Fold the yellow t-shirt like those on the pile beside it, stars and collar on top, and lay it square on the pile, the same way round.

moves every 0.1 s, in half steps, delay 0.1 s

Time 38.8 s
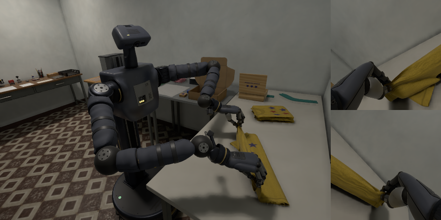C525 R569618355545589489586454479000t516539624i524552626m504551626r488547621l472549609e446593360 L590618443545589489414546520001t514465625i521450626m504448626r488453622l473451610e572558524

R541458489e545456506 L541456489
R541458489501500503500e548460509 L541456491500500504500
R541458491500500504500 L541460491500500504500
R540458493 L541460491
R538462492 L540462493
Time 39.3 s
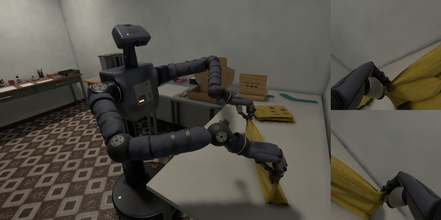C525 R581606352541591490588458479000t516539624i524552626m504551626r488547621l472549609e461581363 L602606440541591490412542521001t514465625i521450626m504448626r488453622l473451610e571551528

R537466489 L538464492
R536468491 L536468491
R534476492 L534476492
R532482492 L531482493e499490493
R529492493 L529492493e499492491
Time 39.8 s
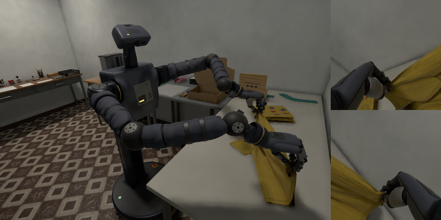C525 R591598350541591490588458479000t516539624i524552626m504551626r488547621l472549609e472575369 L612598438541591490412542521001t514465625i521450626m504448626r488453622l473451610e571548527

R525498493 L526498494
R519506495 L519508495
R514510497 L514510497
R505512498 L504512500
R498510499 L497512501
